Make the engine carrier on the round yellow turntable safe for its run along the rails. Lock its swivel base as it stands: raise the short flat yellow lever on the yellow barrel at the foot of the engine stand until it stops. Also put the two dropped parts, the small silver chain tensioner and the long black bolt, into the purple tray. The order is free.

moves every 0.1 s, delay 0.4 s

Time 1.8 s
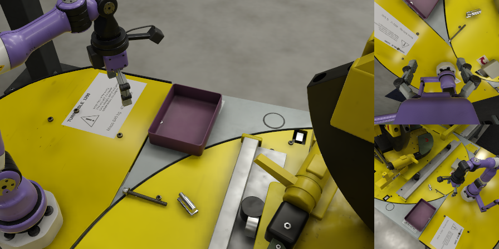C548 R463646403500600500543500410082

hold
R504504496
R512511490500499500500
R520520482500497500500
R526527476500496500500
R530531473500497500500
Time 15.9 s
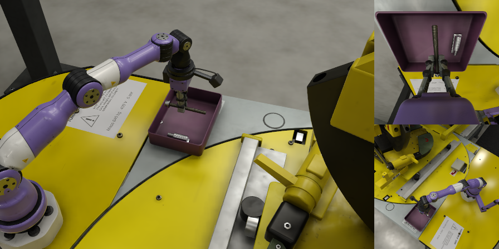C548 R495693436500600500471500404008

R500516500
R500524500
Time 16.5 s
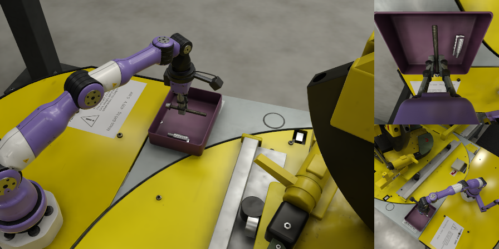C548 R495698436500600500471500404008

R500506500500500500515
R500503500
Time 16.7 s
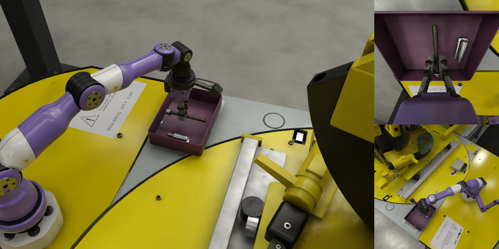C548 R495704436500600500471500404008

R500501500
hold
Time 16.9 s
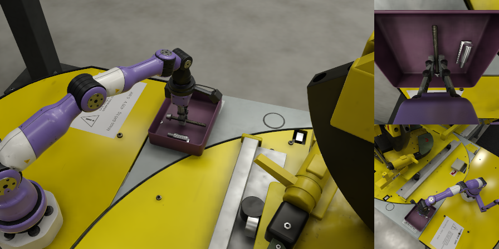C548 R495707436500600500471500404008

hold
hold
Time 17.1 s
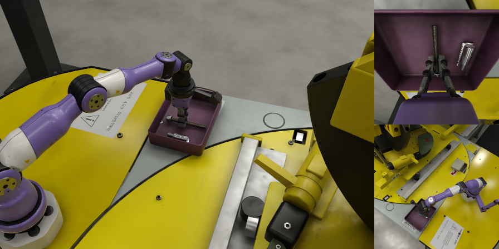C548 R495708436500600500471500404008

hold
hold
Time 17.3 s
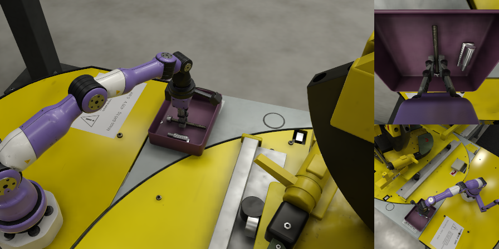C548 R495708436500600500471500404013

R500489500
R501477499499501498500
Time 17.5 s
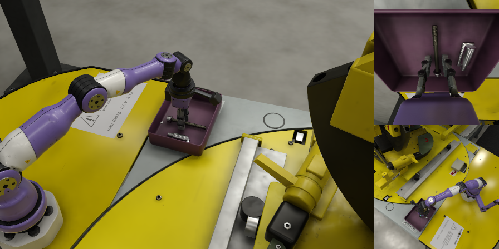C548 R495708436500600500471500404023

R504469494497502493500
R506465487494503488477
R508465478492504485500
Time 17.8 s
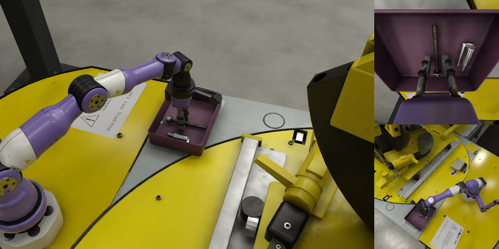C548 R495708436500600500471500404023

R511469471492504484500
R513473465492504483500
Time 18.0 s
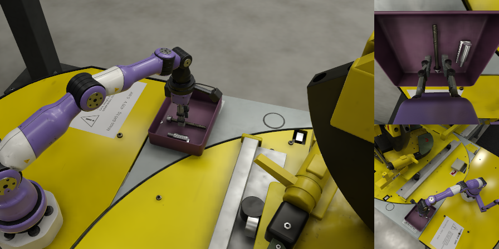C548 R495702435503600499470500404023

R514477462491504483500
R515479461491504484500
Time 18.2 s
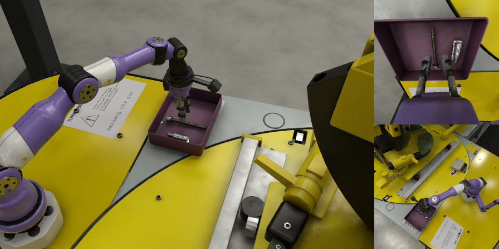C548 R497694432513599494468499405023

R516481460491504484500
R517483459491504483500
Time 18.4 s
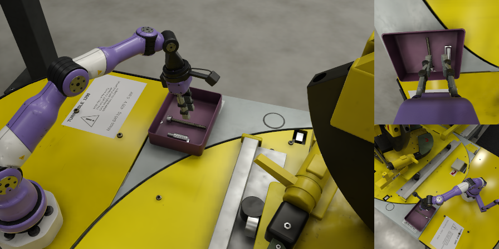C548 R500687425525596488465498406005

R517484459491504483500
R518485459491504484500
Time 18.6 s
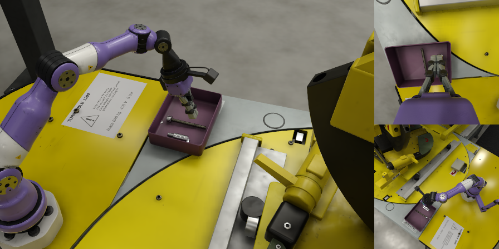C548 R503682417536592482462497408000

R518486459492504484500
R518486459492505483500
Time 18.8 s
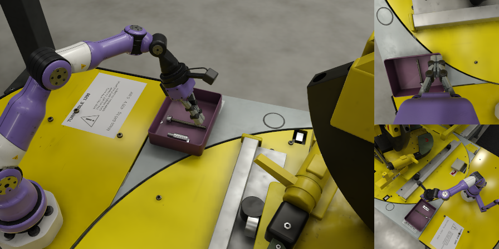C548 R507678408546585475459496409000

R519486460492504483500
R520486460491504483500
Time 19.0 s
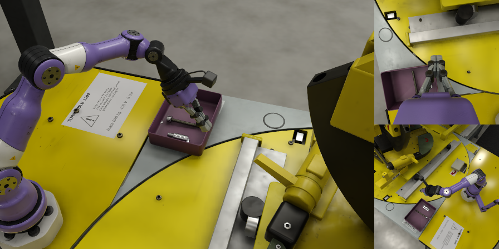C548 R510674399555577469456496411000

R521486461492504483500
R521487464492504484500
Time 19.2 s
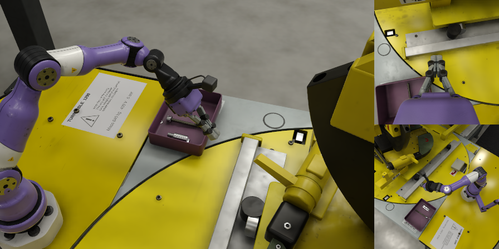C548 R514671390563568463452496412000

R520488468493503486500
R518488476495502490500
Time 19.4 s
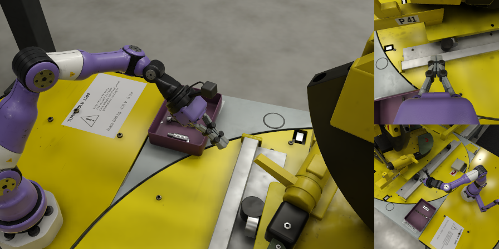C548 R518668381570557457449497414000

R514491484497501495500
R508495492499501498500
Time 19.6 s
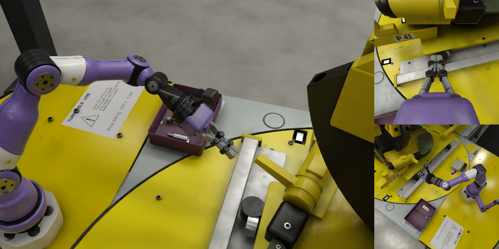C548 R523665373575546452446498416000

hold
R501500500500500499500
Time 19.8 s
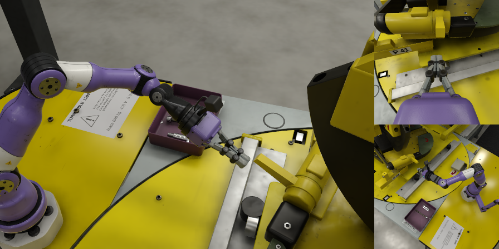C548 R527663366577536448444499417000

hold
hold
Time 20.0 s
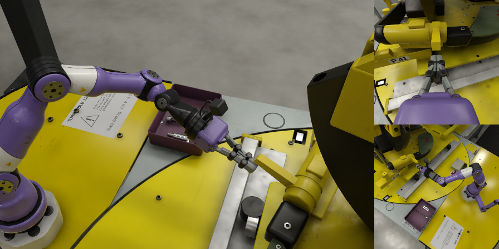C548 R530661363578533447444499417000

R501495499
R502489498
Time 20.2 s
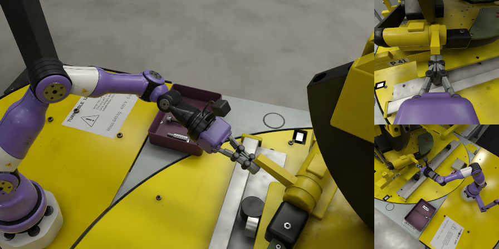C548 R530661363578533446443500418000

R504483497
R507480496
